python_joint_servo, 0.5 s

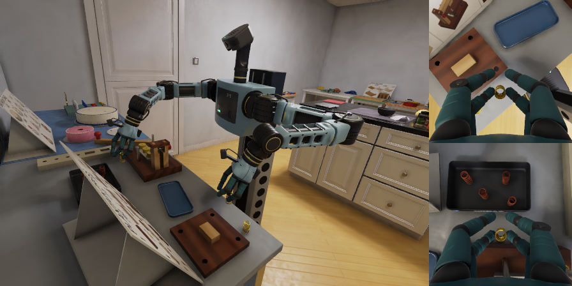R joints 88 16 -93 77 -113 68 -37, 613 -2 99, 46 11 -88, 24 -97 0, 14, tips 19 -15 130, 19 16 131, -19 17 130, -19 -16 131. L joints 94 128 -99 138 -87 62 -109, 322 398 100, 42 -22 -88, -46 -89 0, 14, tips 19 14 130, 19 -16 131, -19 -17 131, -19 17 131. Torso joints 634. Base. Camera 616 859 494, -43 -82 -38, -90 44 7
right.servo_j([1.543, 0.273, -1.618, 1.349, -1.972, 1.192, -0.654])
right.gripper.move(0.014)
right.move_thumb(0.019, -0.015, 0.130)
right.move_index(0.019, 0.016, 0.131)
right.move_middle(-0.019, 0.017, 0.130)
right.move_ring(-0.019, -0.016, 0.131)
left.servo_j([1.646, 2.236, -1.720, 2.408, -1.511, 1.079, -1.909])
left.gripper.move(0.014)
left.move_thumb(0.019, 0.014, 0.130)
left.move_index(0.019, -0.016, 0.131)
left.move_middle(-0.019, -0.017, 0.131)
left.move_ring(-0.019, 0.017, 0.131)
torso.move(0.634)
base.move(0.000, 0.000, 0.000)

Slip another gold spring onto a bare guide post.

right.servo_j([1.612, 0.727, -1.529, 1.856, -1.787, 1.215, -0.969])
right.move_middle(-0.019, 0.015, 0.130)
right.move_ring(-0.019, -0.014, 0.130)
left.servo_j([1.687, 1.747, -1.496, 2.338, -1.553, 1.239, -1.355])
left.move_middle(-0.019, -0.016, 0.131)
left.move_ring(-0.019, 0.015, 0.131)
torso.move(0.632)
